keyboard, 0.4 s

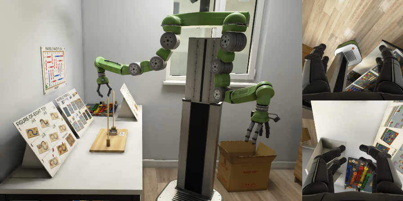R -352 356 1721, 14 99 3, -96 14 -22, 33, tips 18 -25 147, 18 25 146, -18 25 147, -18 -25 147. L 575 428 1094, 0 100 0, -78 0 -62, 126, tips 18 74 147, 18 -74 147, -18 -74 147, -18 74 147. Base. Camera 1350, 1 22 98, 100 -4 0

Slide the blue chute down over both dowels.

R> d2 r2 s2 L> d1 f1 s2 B -31 -26 0.5
